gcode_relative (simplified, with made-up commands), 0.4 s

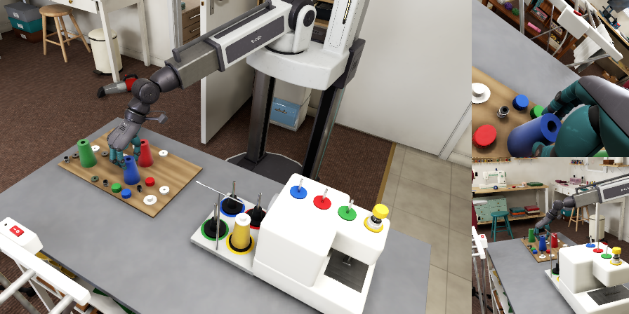R 724 -160 87, 1 0 -100, 100 -6 1, 33, tips 15 21 122, 24 69 123, 6 69 123, -9 31 76, -18 32 68. Base. Camera 1201 523 798, -65 -39 -65, -56 82 6

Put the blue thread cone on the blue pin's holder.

G91 G1 X0.4 Y-0.1 Z8.1 A0.0 B0.0 C0.0 S17.5
M100 (thumb) 0.0 1.0 -0.3
M100 (index) -0.1 -1.7 -0.1
M100 (middle) 0.0 -2.6 -0.6
M100 (ring) 0.2 -0.8 -3.1
M100 (little) 0.5 -1.3 -4.9
